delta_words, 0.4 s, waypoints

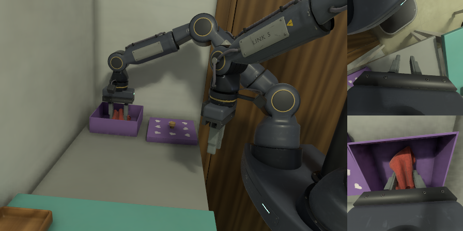R -174 417 963, 0 100 0, -100 0 2, 42. L 137 322 620, 0 100 0, -49 0 -87, 26. Base. Camera 445, 4 37 93, 100 -10 0

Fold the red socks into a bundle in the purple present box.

R up 12 tipaway 0 open 38 B500500500
